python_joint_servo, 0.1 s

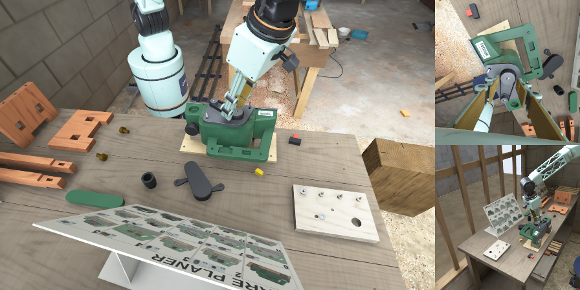R joints 47 34 90 -6 73 165, 491 -548 188, -27 15 -95, -49 -87 0, 51. Torso joints 18. Camera 535 -1018 582, -13 62 -77, 99 16 -4
arm.servo_j([0.825, 0.594, 1.578, -0.102, 1.269, 2.872])
arm.gripper.move(0.051)
torso.move(0.018)

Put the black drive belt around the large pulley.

arm.gripper.move(0.055)
